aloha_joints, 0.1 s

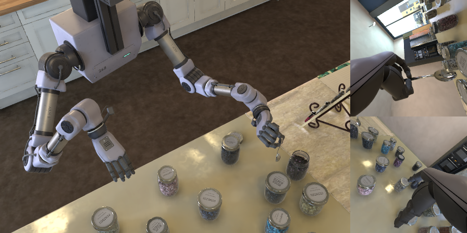R joints 27 41 132 -136 111 -151, 423 -258 299, 0 0 -100, 100 0 0, 96, tips 15 -12 123, 26 105 124, 5 106 125, -16 106 122, -40 102 103. L joints 31 8 85 69 -39 -119, 756 214 270, 98 3 -17, -9 93 -36, 0, tips 15 -37 109, 21 -52 110, 5 -44 67, -12 -42 59, -28 -39 54. Torso joints 590. Base. Camera 1124 -557 1335, -52 42 -75, 68 73 -6
[0.549, 0.146, 1.485, 1.205, -0.679, -2.075, 0.00, 0.015, -0.037, 0.109, 0.021, -0.052, 0.110, 0.005, -0.044, 0.067, -0.012, -0.042, 0.059, -0.028, -0.039, 0.054, 0.467, 0.721, 2.311, -2.368, 1.945, -2.643, 1.00, 0.015, -0.012, 0.123, 0.026, 0.105, 0.124, 0.005, 0.106, 0.125, -0.016, 0.106, 0.122, -0.040, 0.102, 0.103, 0.590, 0.000, 0.000, 0.000]

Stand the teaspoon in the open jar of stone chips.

[0.546, 0.145, 1.489, 1.200, -0.678, -2.072, 0.00, 0.017, -0.041, 0.107, 0.021, -0.048, 0.108, 0.005, -0.044, 0.067, -0.012, -0.042, 0.059, -0.028, -0.039, 0.053, 0.465, 0.726, 2.314, -2.364, 1.941, -2.638, 1.00, 0.015, -0.012, 0.123, 0.026, 0.105, 0.124, 0.005, 0.106, 0.125, -0.016, 0.106, 0.122, -0.040, 0.102, 0.103, 0.590, 0.046, 0.003, 0.073]
